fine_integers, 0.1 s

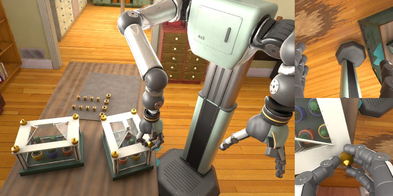R 512 52 167, -2 1 -100, -86 51 2, 20, tips 0 -15 143, 23 8 144, 0 23 147, -23 9 144. L 448 383 376, -1 0 -100, 40 -92 0, 126, tips 0 76 145, 23 -74 147, 0 -74 147, -23 -74 147. Base. Camera 931 440 847, -56 -56 -61, -74 67 6
51187,5227,16721,15485,-27197,-282,2026,0,-1533,14343,2303,841,14426,0,2263,14735,-2303,916,14435,44831,38348,37641,-30722,-6467,98,12610,0,7574,14486,2303,-7408,14653,0,-7408,14653,-2303,-7408,14653,0,0,0

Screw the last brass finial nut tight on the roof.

51035,5208,16836,9110,-29973,-305,569,0,-659,14047,2303,941,14426,0,1063,14335,-2303,915,14448,44828,38373,37652,-30716,-6469,97,12610,0,7576,14485,2303,-7410,14652,0,-7410,14652,-2303,-7410,14652,3,-11,-1
